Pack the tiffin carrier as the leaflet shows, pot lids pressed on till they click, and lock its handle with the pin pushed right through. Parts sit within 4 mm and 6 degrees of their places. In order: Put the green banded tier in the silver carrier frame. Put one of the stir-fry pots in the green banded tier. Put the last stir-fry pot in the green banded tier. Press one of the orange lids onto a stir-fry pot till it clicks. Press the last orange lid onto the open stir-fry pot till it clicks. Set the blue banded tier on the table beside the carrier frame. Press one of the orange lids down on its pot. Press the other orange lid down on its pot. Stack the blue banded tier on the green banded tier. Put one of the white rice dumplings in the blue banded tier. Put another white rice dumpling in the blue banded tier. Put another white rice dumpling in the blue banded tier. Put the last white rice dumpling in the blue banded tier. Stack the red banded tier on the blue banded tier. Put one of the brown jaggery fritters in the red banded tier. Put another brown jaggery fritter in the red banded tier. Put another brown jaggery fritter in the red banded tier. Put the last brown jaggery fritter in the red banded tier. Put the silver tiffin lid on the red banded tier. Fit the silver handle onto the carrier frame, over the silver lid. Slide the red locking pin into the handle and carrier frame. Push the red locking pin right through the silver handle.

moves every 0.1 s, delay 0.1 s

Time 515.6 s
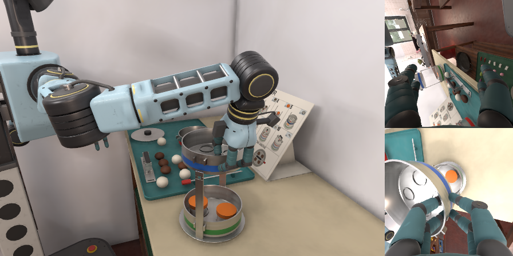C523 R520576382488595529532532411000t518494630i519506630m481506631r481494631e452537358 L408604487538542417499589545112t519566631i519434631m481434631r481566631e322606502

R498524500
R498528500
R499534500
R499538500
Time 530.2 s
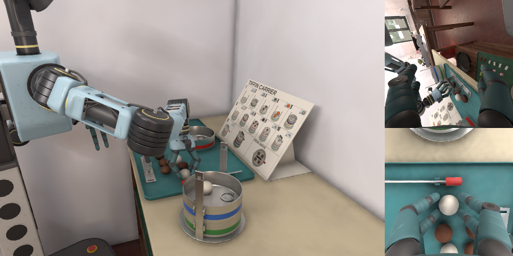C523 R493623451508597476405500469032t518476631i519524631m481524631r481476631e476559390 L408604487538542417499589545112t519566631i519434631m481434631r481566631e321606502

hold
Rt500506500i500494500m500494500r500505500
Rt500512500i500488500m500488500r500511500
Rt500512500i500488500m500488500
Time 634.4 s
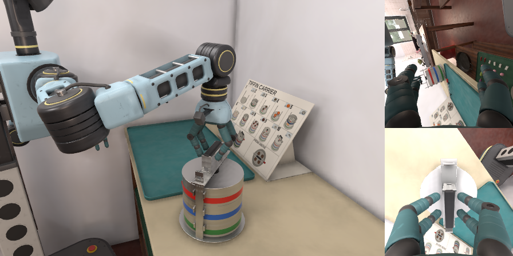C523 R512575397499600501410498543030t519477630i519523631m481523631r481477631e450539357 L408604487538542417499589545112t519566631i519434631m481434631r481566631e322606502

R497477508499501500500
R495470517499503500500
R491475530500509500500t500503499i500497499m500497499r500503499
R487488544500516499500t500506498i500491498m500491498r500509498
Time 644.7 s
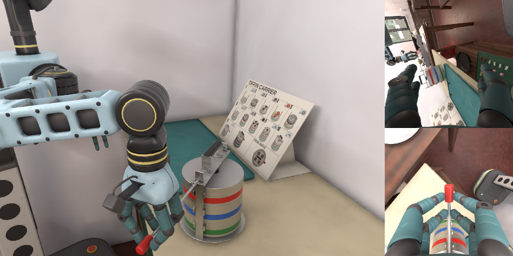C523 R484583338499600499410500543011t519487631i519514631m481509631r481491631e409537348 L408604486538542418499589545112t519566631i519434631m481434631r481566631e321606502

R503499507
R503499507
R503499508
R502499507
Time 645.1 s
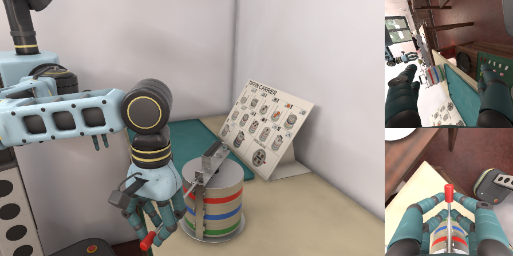C523 R485583340499600499410500543011t519487631i519514631m481509631r481491631e410537348 L408604486538542418499589545112t519566631i519434631m481434631r481566631e321606502

R501499505
hold
R500499502
hold
hold
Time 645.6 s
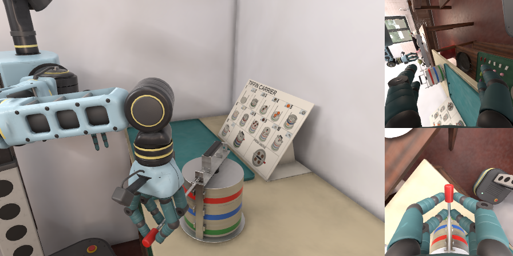C523 R486583342499600499410500543011t519487631i519514631m481509631r481491631e410537348 L408604486538542418499589545112t519566631i519434631m481434631r481566631e321606502

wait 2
R503500509
R507500518
R513500529
R517499537e517504499
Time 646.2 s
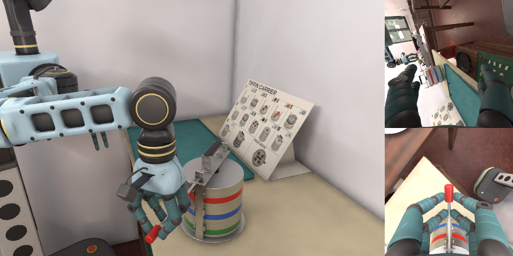C523 R486583344499600499410500543011t519487631i519514631m481509631r481491631e411537348 L408604486538542418499589545112t519566631i519434631m481434631r481566631e321606502

R519499542
R520499544
R519500543501500500500
R518500540
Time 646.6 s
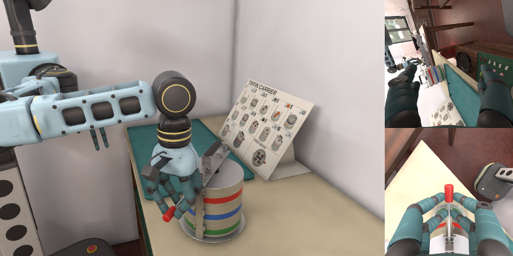C523 R493583358499600499410500543011t519487631i519514631m481509631r481491631e417537348 L408604486538542418499589545112t519566631i519434631m481434631r481566631e321605502

R515500535
R513499529
R510499522
R507499517t500505498i500491496m500494497r500507497
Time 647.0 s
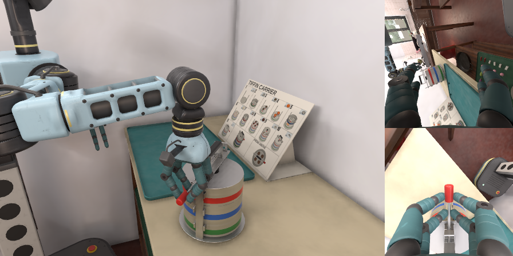C523 R498583369499600499410499543011t519487631i519514631m481509631r481491631e425537349 L408604486538542418499589545112t519566631i519434631m481434631r481566631e321605502

Rt500502499i500497499m500498499r500502499
R501499505t500499500i500501500m500501500r500499500
Rt500497500i500503500m500503500r500497500
Rt500495500i500505500m500505500r500495500
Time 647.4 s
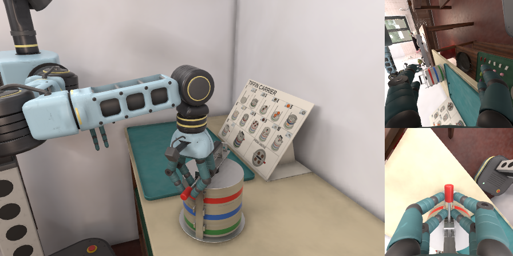C523 R500583372499600500410499543014t519486631i519515631m481510631r481490632e428536349 L408604487538542418499589545112t519566631i519434631m481434631r481566631e321605502

Rt500492500i500508500m500511500r500487499
Rt500495500i500505500m500509500r500490500
Rt500498500i500502500
R498499499r500498500
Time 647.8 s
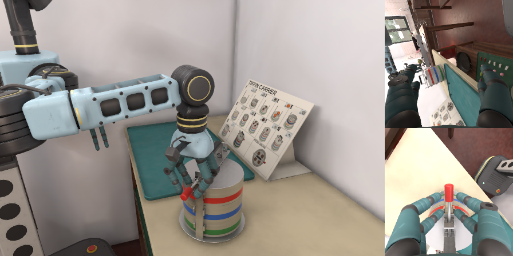C523 R500583372499600500410499543026t519479631i519521631m481518631r481482631e428536349 L408604487538542417499589545112t519566631i519434631m481434631r481566631e321605502

R494499490i500499500e494503499
R489499480e486502498
R484500469e479504497
R481499463
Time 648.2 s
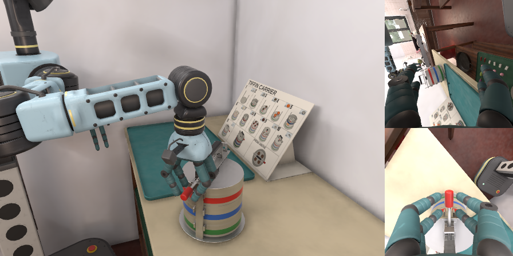C523 R498583368499600500410499543025t519479631i519521631m481521631r481480631e426537349 L408604487538542417499589545112t519566631i519434631m481434631r481566631e322606502

R481499464
R484499470
R490500481
hold
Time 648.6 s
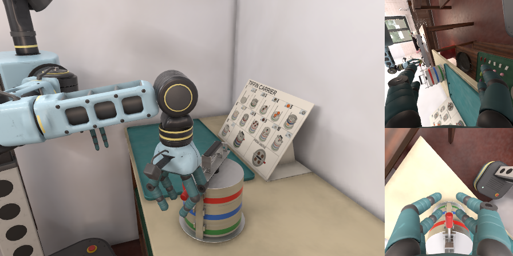C523 R493583357500600500410500543025t519479631i519521631m481521631r481480631e418537348 L408604486538542417499589545112t519566631i519434631m481434631r481566631e322606502

R498500497
Rt500505500i500495500m500495500r500505500
hold
Ri500495500m500495500r500505500
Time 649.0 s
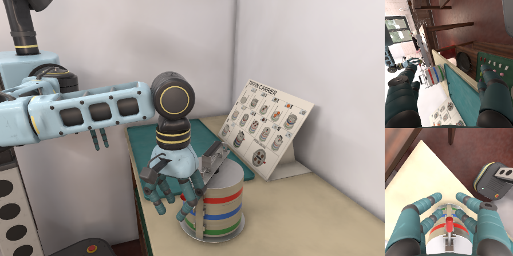C523 R492583355499600500410499543021t519482631i519519631m481519631r481481631e417537348 L408604486538542418499589545112t519566631i519434631m481434631r481566631e322606502

Rt500505500i500495500m500495500r500505500
Rt500505500i500495500m500495500r500505500
Ri500495500m500495500r500505500
Rt500505500i500495500m500495500r500505500
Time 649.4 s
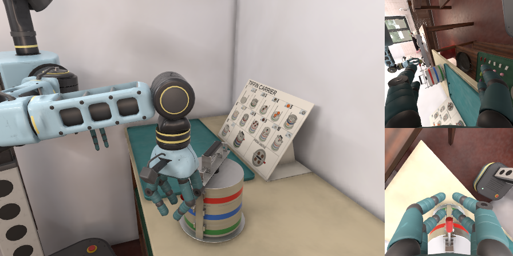C523 R492583355499600500410500543010t519488631i519513631m481513631r481487631e417537348 L408604486538542418499589545112t519566631i519434631m481434631r481566631e322606502

Rt500505500i500495500m500495500r500505500
Ri500495500m500495500r500505500
Rt500505500i500495500m500495500r500505500
Rt500501499i500499499m500499499r500502499
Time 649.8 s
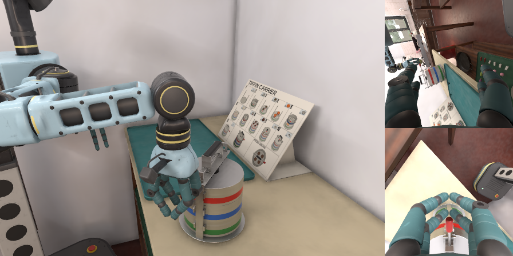C523 R492583355499600500410499543000t519493631i519508631m481508631r481493631e417537348 L408604486538542418499589545112t519566631i519434631m481434631r481566631e322606502

R501499504t500504498i500494497m500494497r500507497
R503499508i500494497r500506497
R505499513t500507498i500490496m500490496r500510496
R507499516t500503499i500495498m500495498r500505498
R508499519
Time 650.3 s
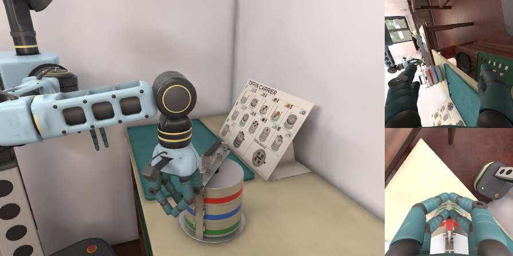C523 R493583357499600500410499543000t519494630i519506630m481507630r481494631e418537348 L408604486538542418499589545112t519566631i519434631m481434631r481566631e322606502

R509499520
R508499520
R508499519r500504498
R506500516i500496498
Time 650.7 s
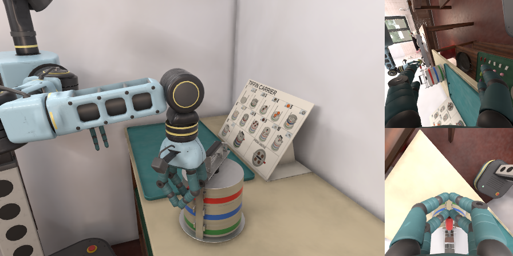C523 R496583363499600499410500543000t519494631i519507631m481507631r481494631e422537348 L408604486538542418499589545112t519566631i519434631m481434631r481566631e322606502

R505500513t500502499m500496498e509502501
R503500509e507503501
R502499507e504504500
R501499504
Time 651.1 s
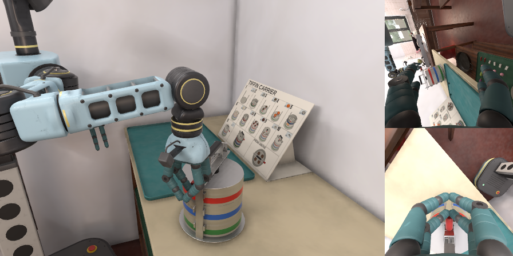C523 R498583368499600500410499543000t519494630i519507630m481507630r481494631e425537349 L408604487538542418499589545112t519566631i519434631m481434631r481566631e322606502

Rr500504498
hold
hold
R497498496
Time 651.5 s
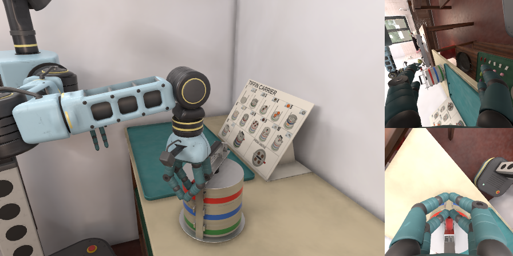C523 R498583368499600500410499543000t519494630i519507630m481507630r481494631e425537349 L408604486538542418499589545112t519566631i519434631m481434631r481566631e321605502

R492496490t500502499r500503498
R486490485t500497500i500502500m500502500r500498500
R481482484t500488501i500511501m500511501r500489501
R478472489t500483501i500517501m500517501r500483501e481488500
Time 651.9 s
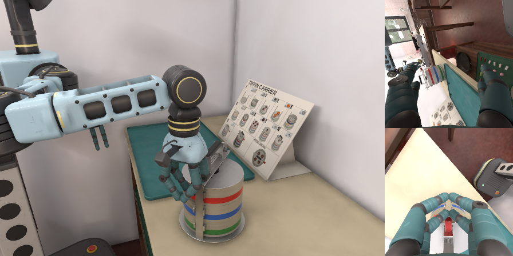C523 R496581365499600500410500543000t519492630i519508630m481508630r481493631e423537348 L408604487538542417499589545112t519566631i519434631m481434631r481566631e321605502

R477466497r500484500e483485501
R479464502
R482466505e489485502
R486473504r500499500e491485502
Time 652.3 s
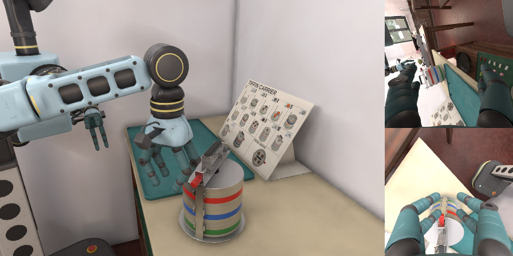C523 R489571363500600499410500543030t519477631i519523631m481523631r481477631e416534348 L408604487538542418499589545112t519566631i519434631m481434631r481566631e322606502

R489479503e493486502
R493487502i500499500m500499500
Rt500501500
hold
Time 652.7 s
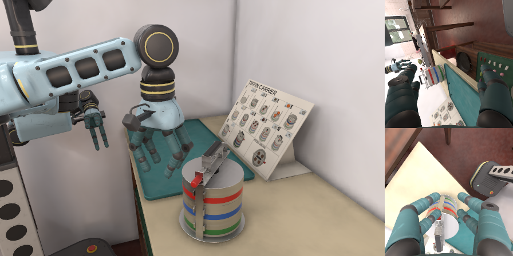C523 R485565364500600499410500543031t519476631i519524631m481524631r481477631e414529349 L408604486538542417499589545112t519566631i519434631m481434631r481566631e322606502

hold
hold
hold
hold
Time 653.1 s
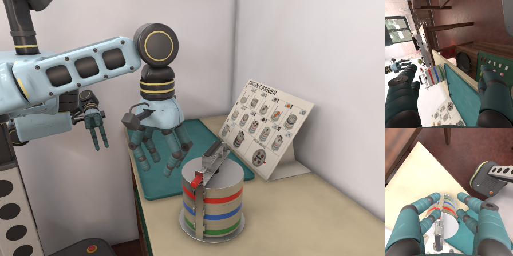C523 R485564364499600500410500543030t519477631i519523631m481523631r481477631e413529349 L408604486538542418499589545112t519566631i519434631m481434631r481566631e322606502

hold
hold
hold
hold
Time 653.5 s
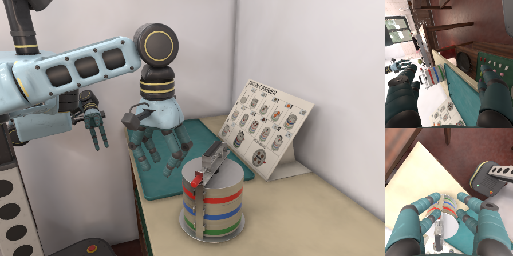C523 R485564364499600500410499543029t519477631i519523631m481523631r481477631e414529349 L408604486538542418499589545112t519566631i519434631m481434631r481566631e321606502

done
